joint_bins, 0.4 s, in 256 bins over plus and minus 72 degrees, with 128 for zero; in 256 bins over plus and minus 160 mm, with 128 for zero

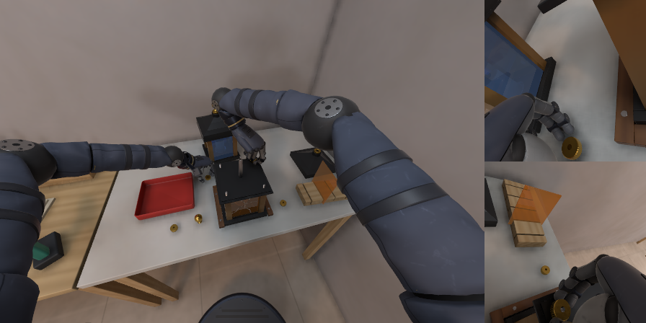R joints 101 -9 -118 45 115 -114 172, 561 -38 178, 0 0 -100, -58 -82 0, 18, tips 15 30 124, 24 63 125, 6 63 124, -10 42 56, -22 42 51. L joints 91 38 -123 85 82 -21 17, 613 159 15, 1 -1 -100, -78 63 -1, 37, tips 15 -20 125, 24 -71 125, 6 -71 126, -10 -40 66, -21 -39 60. Torso joints 696. Base. Head 0 45. Camera 132 1 590, 71 0 -70, 0 -100 0

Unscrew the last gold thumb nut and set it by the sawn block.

127 137 142 152 99 130 108 6 129 132 126 128 125 127 128 126 127 128 128 128 128 128 128 128 128 128 128 128 128 128 92 128 127 128 128 128 128 128 128 128 128 128 128 128 128 128 128 128 128 128 128 128
